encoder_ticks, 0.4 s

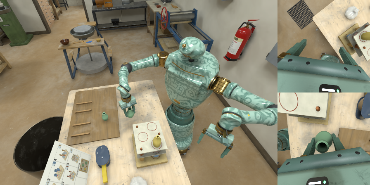R joints 93 35 -75 88 123 -105 12, 567 -140 983, 7 25 -97, 96 -28 -1, 52. L joints 140 75 -113 116 124 -103 77, 477 382 1082, 35 2 -94, 9 -100 1, 110. Torso joints 280. Base. Camera 950 353 1828, -49 -50 -72, -70 71 -3
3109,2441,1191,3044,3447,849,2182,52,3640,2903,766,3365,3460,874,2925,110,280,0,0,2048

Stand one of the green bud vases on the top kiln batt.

3153,2236,1180,2849,3433,847,2197,46,3640,2904,766,3364,3460,874,2924,110,280,0,0,2048
